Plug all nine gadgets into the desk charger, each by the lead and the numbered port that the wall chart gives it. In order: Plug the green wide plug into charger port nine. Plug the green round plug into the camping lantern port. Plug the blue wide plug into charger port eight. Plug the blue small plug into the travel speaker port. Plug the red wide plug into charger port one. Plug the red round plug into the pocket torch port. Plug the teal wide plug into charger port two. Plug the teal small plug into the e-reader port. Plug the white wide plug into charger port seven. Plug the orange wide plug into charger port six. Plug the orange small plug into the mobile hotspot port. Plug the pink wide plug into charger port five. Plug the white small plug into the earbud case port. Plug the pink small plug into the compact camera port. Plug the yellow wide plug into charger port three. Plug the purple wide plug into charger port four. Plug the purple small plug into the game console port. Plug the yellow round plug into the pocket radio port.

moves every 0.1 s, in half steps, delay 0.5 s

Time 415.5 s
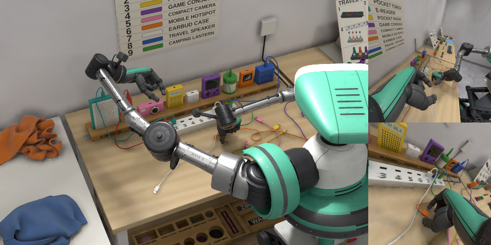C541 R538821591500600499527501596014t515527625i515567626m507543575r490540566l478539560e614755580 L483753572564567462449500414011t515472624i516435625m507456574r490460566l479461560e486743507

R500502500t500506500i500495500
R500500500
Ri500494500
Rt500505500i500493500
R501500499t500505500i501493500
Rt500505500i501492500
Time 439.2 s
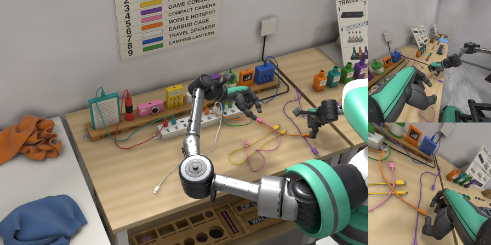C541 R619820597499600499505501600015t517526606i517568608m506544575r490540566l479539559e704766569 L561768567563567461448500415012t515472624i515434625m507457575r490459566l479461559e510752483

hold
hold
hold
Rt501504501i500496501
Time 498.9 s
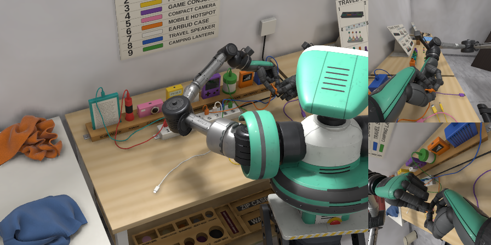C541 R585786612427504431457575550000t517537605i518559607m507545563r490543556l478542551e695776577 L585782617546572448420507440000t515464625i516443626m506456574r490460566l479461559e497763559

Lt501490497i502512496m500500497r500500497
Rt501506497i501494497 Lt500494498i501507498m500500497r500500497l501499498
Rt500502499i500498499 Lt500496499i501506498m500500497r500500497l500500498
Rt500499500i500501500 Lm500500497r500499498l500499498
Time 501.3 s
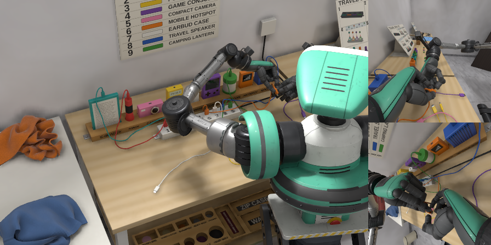C541 R585786612427504431457575550010t518529606i517565608m506544574r490541565l478539558e695776577 L585782617546572448420507440000t515463625i516444626m506456567r490459560l478459555e497763559

R554494535516496485500 L483490538505460526500e485458492
R546492529523496478500 L480490543505452528500t502494498i501508498e489456497
R537486525532496473500 L481486547505450531500i501507498
R529486519535496470500 L484488548506450533500t502493498i502508497r500499499l501500499
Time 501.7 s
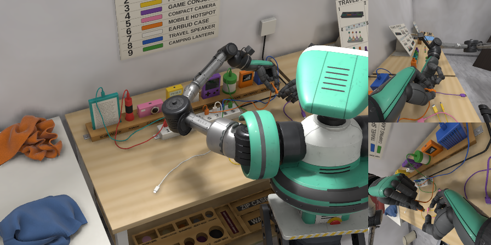C541 R592789615427504431457575550010t518529606i517565608m506544574r490540566l479539559e698776574 L585782618546573449422506437000t515463625i516444626m506456567r490459560l478459555e497762559

R528484518537494469500 L484488548507450531500t501492498i501509497m500500499r500499498
R525484515537494469500 L484490548507450531500t501491497i501509497m500500498l500500498
R522484515537494469500 L483490549505450531500t501490497i501510497m500500497r500499498
R517484512537496469500 L484490550505450531500t502489496i502511496r500499498l500499498e537456531
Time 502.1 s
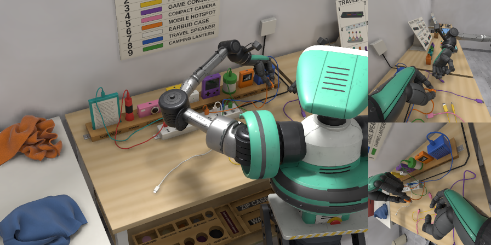C541 R604789622430519432464573558010t518529606i517565608m506544574r490540566l479539559e701771575 L582780626545582464442496419000t515463625i516444626m506456567r490459560l478459555e494754558

R507484507537496469500 L484490550506450533500m500499498r500499498e544456533
R496486501535496467500 L484490550506450533500m500499498e557456537
R479484495537494469500 L485490552506450530500l500500499
R465486489537494469500 L484494553505454528500
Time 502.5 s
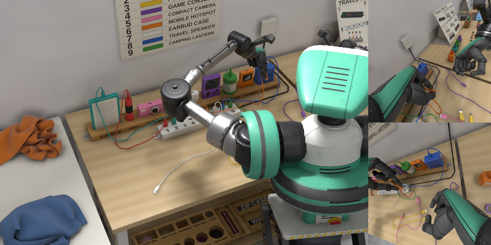C541 R610787626439549438476563574010t518529606i517565608m506544574r490540566l479539559e703764576 L578779637535592481475490404000t515463625i516445626m506456566r490458559l479459554e496745560

R455488484537496469500 L481506556503464524500
R454488486537496469500 L478512559502474520500
R454488483537494469500 L477524554501484513500
R454488483534494469500 L478530547
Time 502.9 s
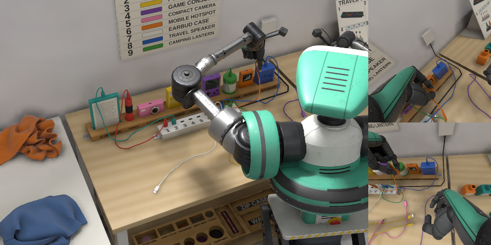C541 R612786628455575452485547587010t518529606i517565608m506544574r490540566l479539559e703758577 L574777648519598494512492401000t515463624i516445626m506455564r490457557l478458552e505737567

R458490484532496473500 L483534535501498501500
R465492486528498477500 L489532524
R475494488521498481500 L497526511
R483496491513498488500 L500516503t501493498i501508497
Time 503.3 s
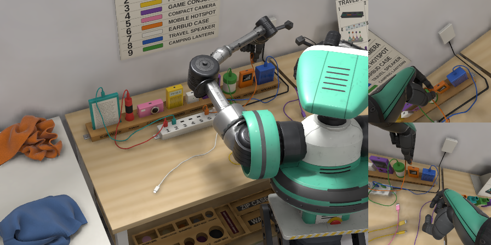C541 R605784627475593473490526596010t518529606i517565608m506544574r490540566l479539559e696753582 L570777659504600500538498408000t515463624i516445626m506455563r490457556l478458551e518734573

R493498496e490488504 Lt501495499i501505499m500501501r500500501l501500501
L500502500m500501503r500501502l501501502
R500498500500500500500 Li501506498m500501503l501501503
Lm500500503r500501502
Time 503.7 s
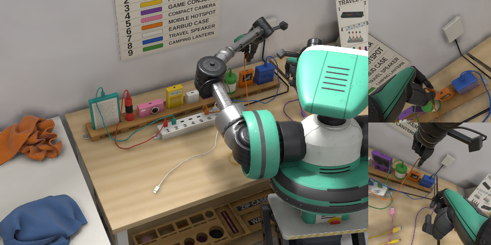C541 R598782624494600494490505599010t518529606i517565608m506544574r490540566l479539559e686748588 L566783667502600500541500409000t515463624i516445626m506455563r490457556l478458551e522737576

L501500499501500501500
L503508497507496507500e503492500
L506514497512494513500
L509518497510496510500
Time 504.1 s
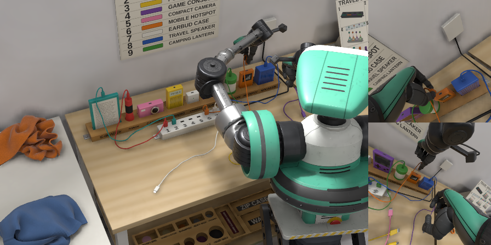C541 R596782624500600500489500599010t518529606i517565608m506544574r490540566l479539559e683746589 L566786668501600501541500409000t515463625i516444627m506456564r490457557l478459552e522738576

L504518499
L501516499501500501500
L500512500
hold
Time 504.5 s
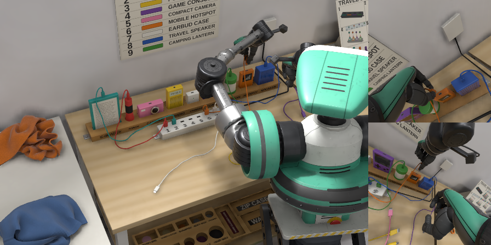C541 R596782624500600500489500599010t518529606i517565608m506544574r490540566l479539559e683746589 L566786668499600502542502409000t515463625i516444626m506456567r490458559l479459554e523738576

hold
hold
hold
L499500499
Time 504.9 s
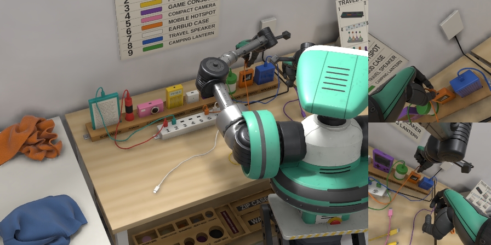C541 R596782624500600500489500599010t518529606i517565608m506544574r490540566l479539559e683746589 L567790668495600507543508410000t515463625i516444626m506456567r490458559l479459554e523738577

hold
hold
hold
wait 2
L500498500
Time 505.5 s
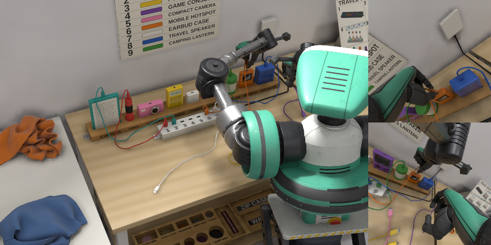C541 R596782624500600500489500599010t518529606i517565608m506544574r490540566l479539559e683746589 L567791668494600507543509410000t515463625i516444626m506456567r490458559l479459554e523739577

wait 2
L500500500500498500500t502493498
L500504500501496501500i501507498
L500506500501494501500
L501508499m500500499r500500499l500500499
L500508500500498500500t501493498
L500508500500498500500
L500510500
